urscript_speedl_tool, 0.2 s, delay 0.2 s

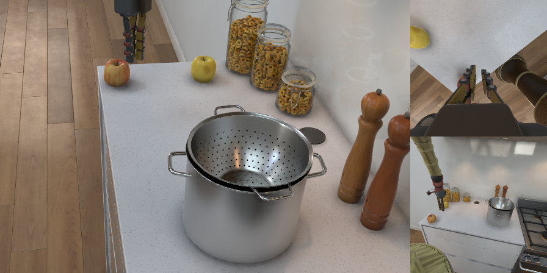R -142 687 1329, 0 100 0, -45 0 -90, 14. Camera 833, 4 58 82, 100 -7 0

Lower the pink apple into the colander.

speedl(in_tool([-0.062, -0.037, 0.033, -0.02, 0.00, 0.00]), a=5)
rq_move(116)
